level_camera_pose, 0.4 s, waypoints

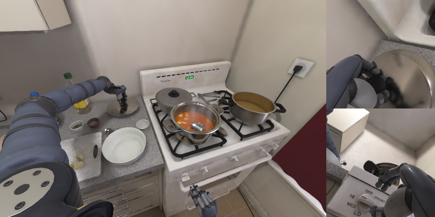R 136 652 219, -47 -1 88, 2 -100 0, 35, tips 15 22 125, 23 72 125, 6 72 125, -10 40 66, -21 39 60. L -274 494 697, 0 100 0, -24 0 -97, 17, tips 16 -33 123, 22 -66 125, 4 -65 125, -13 -63 122, -28 -65 110. Base. Head 32 38. Camera 1473, 0 62 79, 100 0 0
R534663305453499588502400500035t500500500i500500500m500500500r500500500l500500500 L432623424500600500476500403017t500500500i500500500m500500500r500500500l500500500 B500500500 E500500

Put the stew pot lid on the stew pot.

R534663305454499589501400499035t500499500 L433598423500600499476499403002t502472488i499516495m501512495r500499500
